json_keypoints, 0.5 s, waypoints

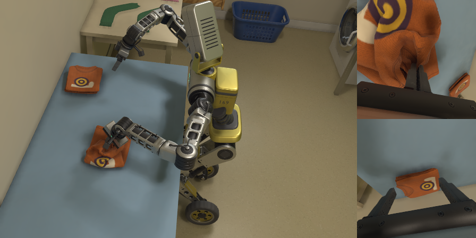R 493 -121 164, 43 1 -90, -1 100 0, 99. L 447 325 50, 40 -31 -86, 69 -52 50, 4. Base. Camera 179 1479 1368, -2 -72 -70, -99 -7 10
{"right": {"points": [441.2, -121.9, 272.3, 493.2, -180.2, 163.6, 491.8, -61.7, 164.0]}, "left": {"points": [399.2, 361.8, 153.9, 455.3, 318.7, 56.2, 439.0, 330.9, 44.3]}, "base": [0.0, 0.0, 0.000]}

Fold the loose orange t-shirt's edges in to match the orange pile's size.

{"right": {"points": [440.3, -122.5, 272.5, 492.4, -180.8, 163.8, 490.9, -62.3, 164.2]}, "left": {"points": [424.9, 333.5, 186.7, 472.3, 305.4, 79.5, 454.0, 316.3, 71.0]}}
